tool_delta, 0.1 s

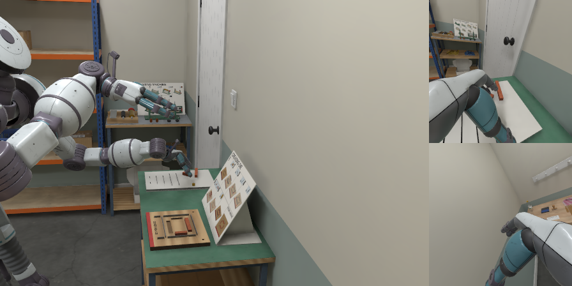R -148 294 1325, 84 43 32, 37 -2 -93, 119, tips 21 -14 152, 30 130 154, 6 130 155. L -106 821 2138, 65 76 4, 6 0 -100, 85, tips 22 13 152, 22 -129 153, 9 -54 92. Base. Camera 1729, 1 30 95, 100 -3 0

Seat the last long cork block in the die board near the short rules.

R500500500t500500500 L498446502499500502500t500500500i500500500m500499499
